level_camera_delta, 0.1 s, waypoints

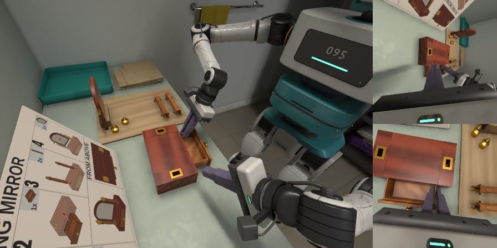R 22 522 478, -36 93 -13, -35 0 94, 11. L 81 409 238, -48 62 62, -38 -79 49, 0. Base. Camera 1367, 4 70 71, 100 -6 0

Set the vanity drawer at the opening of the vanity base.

R501499500500500500513 L500500500500500500500 B500500500
